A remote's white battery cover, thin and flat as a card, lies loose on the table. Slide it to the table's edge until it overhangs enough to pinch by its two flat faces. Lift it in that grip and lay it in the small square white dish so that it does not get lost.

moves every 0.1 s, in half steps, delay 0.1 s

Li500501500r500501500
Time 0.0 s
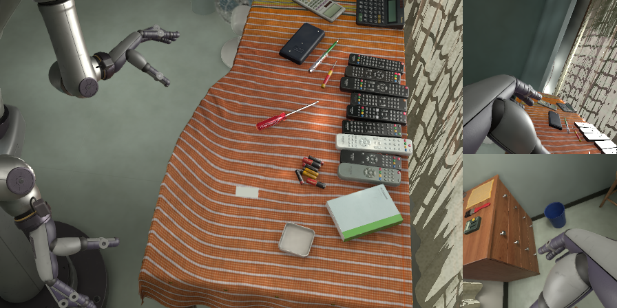C556 R437758360583556498464550422106t516488636i528615637m506616638r482616634 L462766502588547501488526404106t517512636i528385637m505384638r482384634

L506504494503502500500t500494501i499506501m500506500r501506500
L514508486507508502500t500489501i499511501m500512500r501512500
L527516474514514503500t500489501i499513500m500512500r501512500
L539524462523520503500t500488500i499511500m500512500r501512500
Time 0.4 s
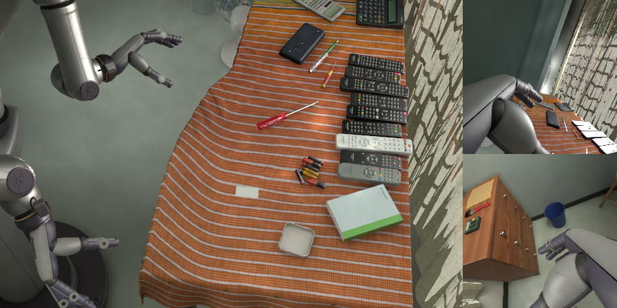C556 R437758360583556498464550422106t516488636i528615637m506616638r482616634 L464767500588547500484530406095t517504637i528393638m506392638r483392634

L545528454527524505500t500489500i499510500m500512500r501512500
L549530450528526506500t500489500i499512500m500512500r501512500
L549530450527526505500t500488500i499511500m500512500r501512500
L549532450527528505500t500489500i499511500m500512500r501512500
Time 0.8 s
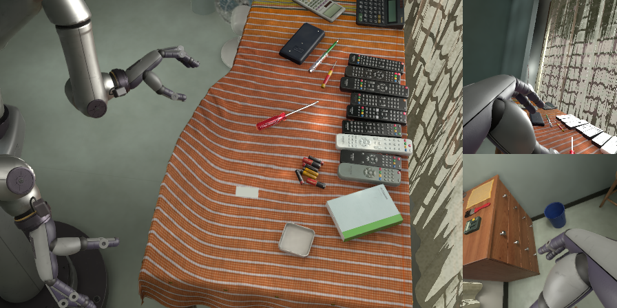C556 R437758360583556497464550422106t516488636i528615637m505616638r482616634 L474773489586551494466547418068t517491637i526408638m506407638r484407634

L549532447527528505500t500490500i500505500m500505500r500505500
L549532447528526506500t500498500i500505500m500505500r500505500
L548532446528526506500t500498500r500502500
L548532446527526505500m500502500
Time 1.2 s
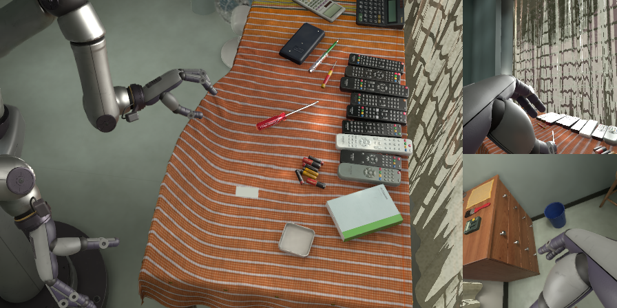C556 R437758360583556497464550422106t516488636i528615637m505616638r482616634 L485781477582557489450561438050t517482637i525416638m506415638r485415634

L546532444527528505500t500491499i500506499m500503499
L546534444527528505500t500498500i500502500m500501500
L546534444527526505500i500499500
L546534444527526508500i500497500m500499500
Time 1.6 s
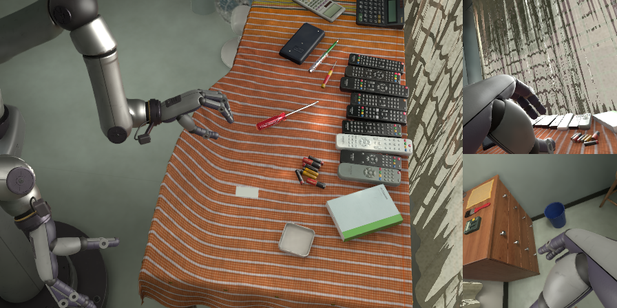C556 R437758359583556497464550422106t516488636i528615637m506616638r482616634 L495788465577562486438569464042t517477637i525420638m505418638r485417634

L546536444527526508500
L545536446527526505500
L545536443527528505500
L542534443527528505500
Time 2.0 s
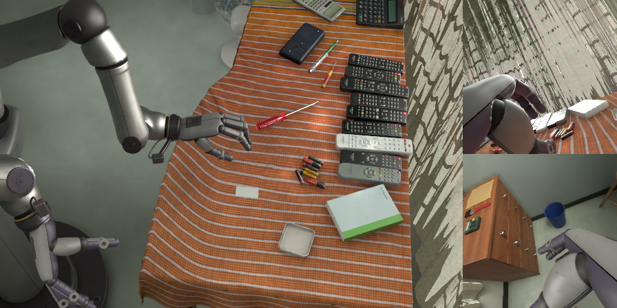C556 R437758359583556497464550422106t516488636i528615637m506616638r482616634 L505796453572568486430571492046t517479637i525417638m505417638r485417634

L542536443527526505500
L542536443525526506500
L536530451521522505500
L525522465517516503500
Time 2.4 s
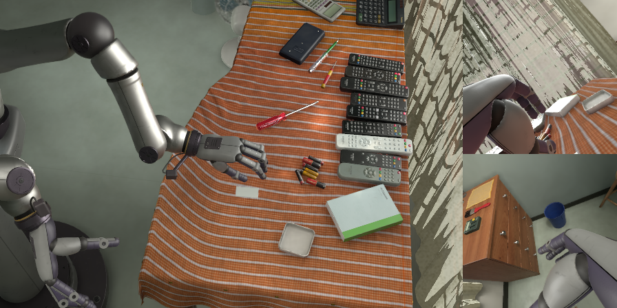C556 R437758359583556497464550422106t516488636i528615637m505616638r482616634 L514804440566574487429567520046t517479637i525417638m506417638r485417634

L513514479508510503500
hold
hold
L500498500500500500500
hold
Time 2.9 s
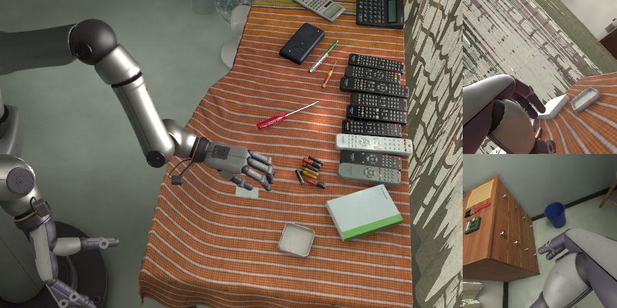C556 R437758359583556498464550422106t516488636i528615637m505616638r482616634 L516807437564576487429565528046t517479637i525417638m506417638r485417634

hold
L506504500
L513508502
L520516503
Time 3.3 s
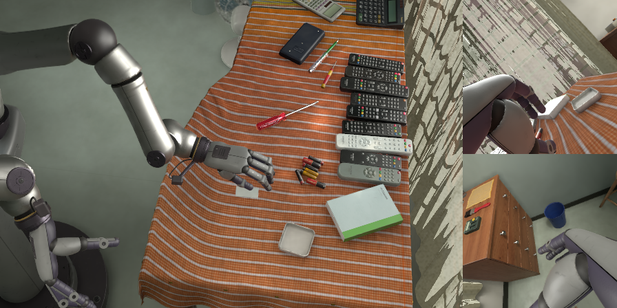C556 R437758359583556498464550422106t516488636i528615637m505616638r482616634 L517807437564576487429565528046t517479637i525417638m505417638r485417634

L527524505
L524530505
L513528502
L504520499
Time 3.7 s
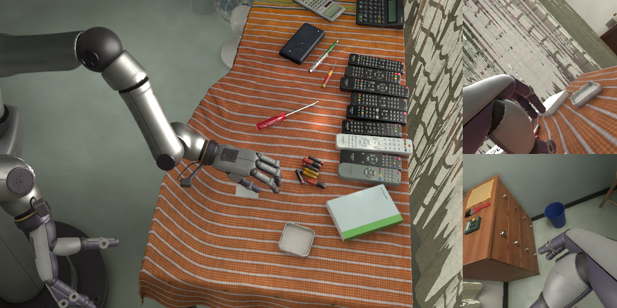C556 R437758360583556498464550422106t516488636i528615637m506616638r482616634 L522812437564576488429565528046t517479637i525417638m506417638r485417634

L503512500
L500506500
hold
hold
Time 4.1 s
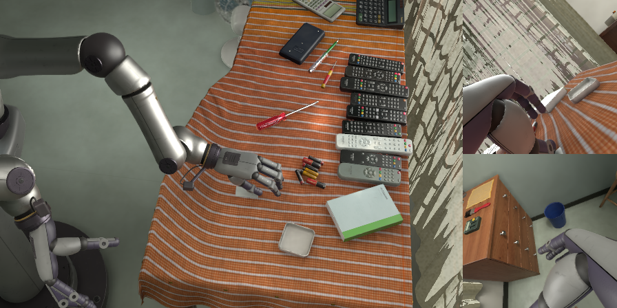C556 R437758359583556498464550422106t516488636i528615637m505616638r482616634 L523815437564575487429565528045t517479637i525417638m505417638r485417634

L499502501t500502500
L490502504
L477502508t500503500
L457502511t500504500
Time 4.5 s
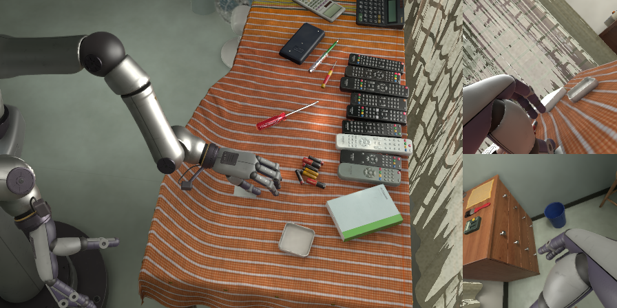C556 R437758359583556498464550422106t516488636i528615637m505616638r482616634 L521815438564575487429565528045t517478637i525417638m505417638r485417634

L438502513
L426500516t500505500
L422500517
L419502517
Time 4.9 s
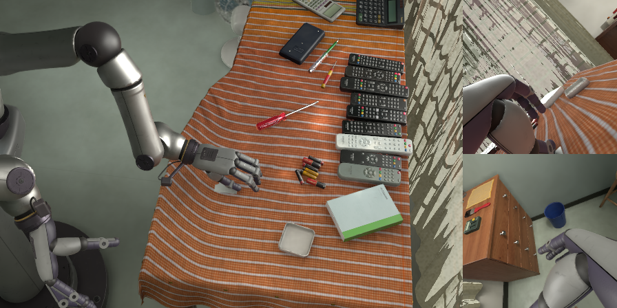C556 R437758359583556498464550422106t516488636i528615637m505616638r482616634 L507815441564575487429565528046t516479636i525417638m505417638r485417634

L421502516
L421502516
L419500517t500504501
L422500517
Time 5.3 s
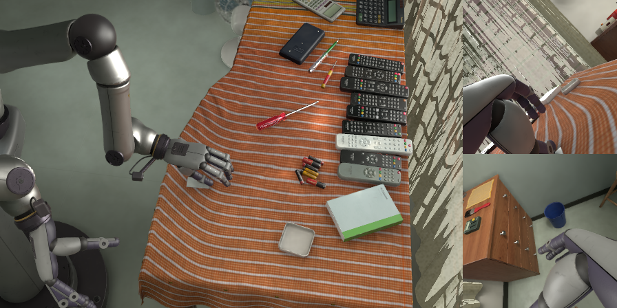C556 R437758359583556498464550422106t516488636i528615637m506616638r482616634 L490815444564575487429565528046t516480636i525417638m506417638r485417634

L426502516
L443502510
L459502506
L473502504
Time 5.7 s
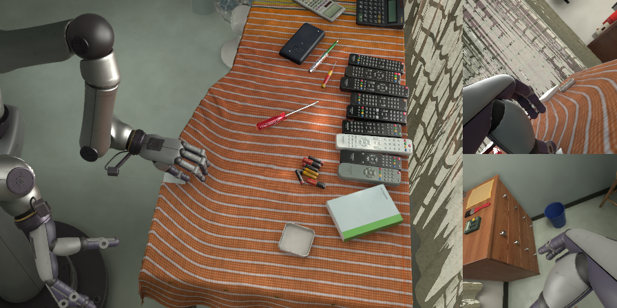C556 R437758359583556498464550422106t516488636i528615637m506616638r482616634 L476815447564575487429565527047t516481637i525417638m505417638r485417634

L486502503t500502500
hold
Lt501502500
L500502500501500499500
hold
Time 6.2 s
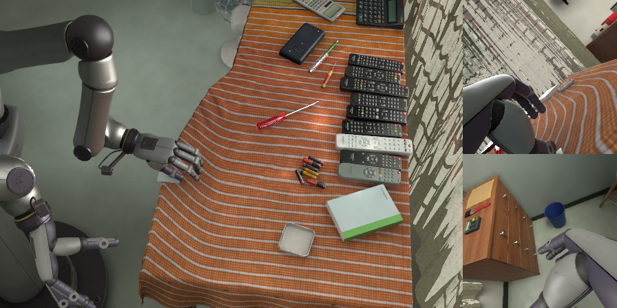C556 R437758359583556498464550422106t516488636i528615637m506616638r482616634 L473815448564576487429565528046t516480637i525417638m505417638r485417634

hold
L503498500t500499500i500502500m500502500r500503500
L503492500t500496500i500504500m500504500r500505500
L500490500t500495500m500504500r500505500
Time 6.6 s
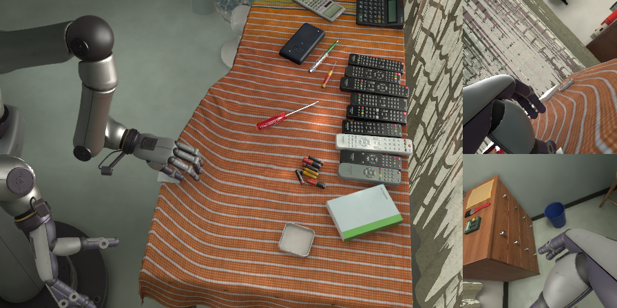C556 R437758359583556498464550422106t516488636i528615637m506616638r482616634 L473815448564575488429565528046t517480637i525417638m505417638r485417634

L492490500t500495500i500504500m500504500r500505500
L477492505497494500500t500496500i500504500m500504500
L462494509494488500500t500497499i500502500m500501500
L452496511493484498500t501487497i499507499m500503499
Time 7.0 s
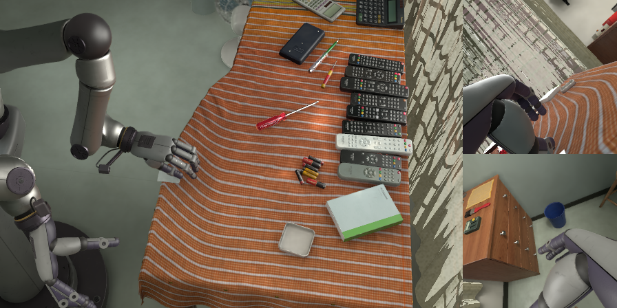C556 R437758360583556498464550422106t516488636i528615637m505616638r482616634 L470813449565575488429565526036t517475637i525422638m506423637r486423634

L446498513494480497500t500498500i500501500m500500501
L446500513493480496500t500492499i500505499m500503500
L446506513492482497500t499506502i500498501m500500501
L452518511496486499500
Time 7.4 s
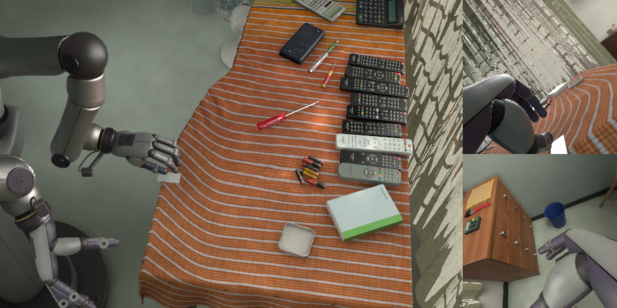C556 R437758359583556497464550422106t516488636i528615637m505616638r482616634 L459812451567574492427568513027t517468636i524426637m505424638r486424634

L462530506497492500500
L482538504t500502500i500499500
L500542500500498500500
L514530497
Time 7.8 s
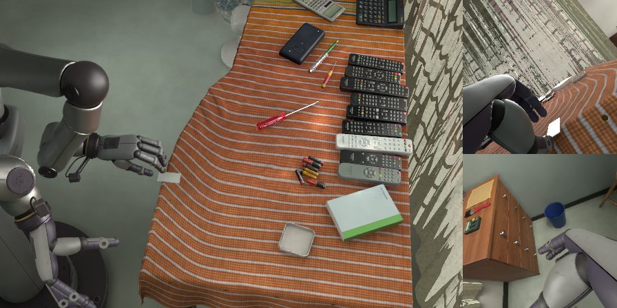C556 R437758359583556498464550422106t516488636i528615637m505616638r482616634 L451818453568573494427568506031t516473637i525425638m505425638r486424634

L520514495
L521504496
L518500496
hold
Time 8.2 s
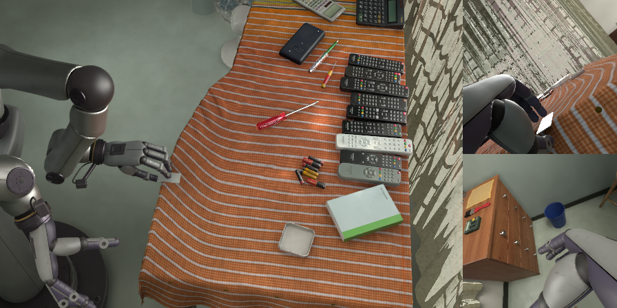C556 R437758359583556498464550422106t516488636i528615637m506616638r482616634 L455822452568573495427568505031t516472637i525425638m506424638r486424634

hold
hold
Lt500495500i500505500m500506500r500505500
hold
Lt500495500i500505500m500506500r500505500
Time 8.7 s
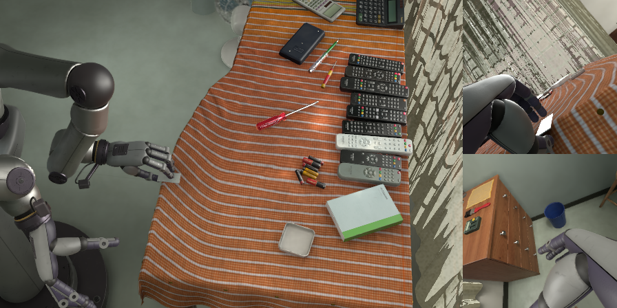C556 R437758359583556498464550422106t516488636i528615637m505616638r482616634 L456822452568573495427568505030t516472637i525425638m505425638r486425634

Lt500496500i500505500m500506500r500505500
Lt500496500i500505500m500506500r500505500
Lt500496500i500505500m500506500r500505500
Lt500496500i500505500m500506500r500505500
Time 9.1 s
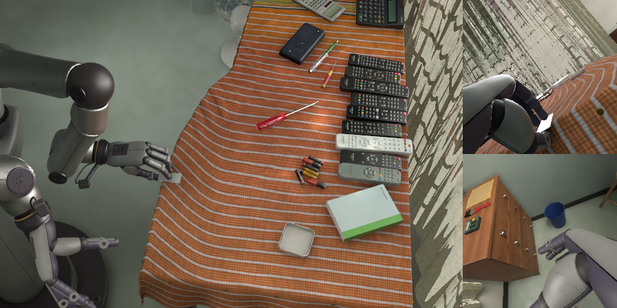C556 R437758359583556498464550422106t516488636i528615637m505616638r482616634 L456822452568573495427568505016t517466637i524432638m505434638r487432634

Lt500496500i500505500m500506500r500505500
Lt499500500i500505500m500501500r500505500
Lt500497499i500501499m500502499r501507500
Lt501493498i500502499m500503498
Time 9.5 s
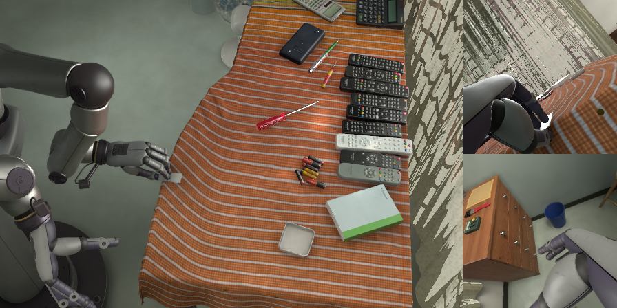C556 R437758359583556498464550422106t516488636i528615637m506616638r482616634 L456822452568573495427568505010t517464637i523437638m505438639r487438634

Lt501488497i500504498m500504498
L503498500t501489497i500505498
L503492500t501490497i500506498m500506497
L503486500
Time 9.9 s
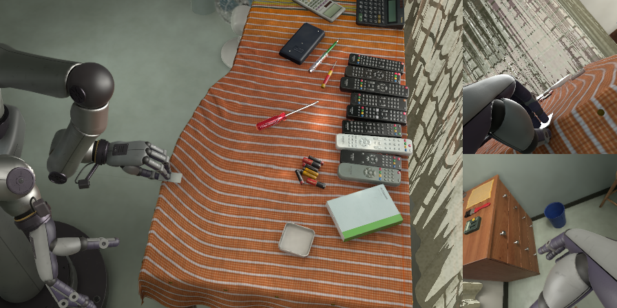C556 R437758359583556498464550422106t516488636i528615637m506616638r482616634 L456822452568573495427568505007t517461636i523437638m506438639r488443634

L506480500
L510472499t500495499i500506498m500506498
L514464497
L516464499r500501500
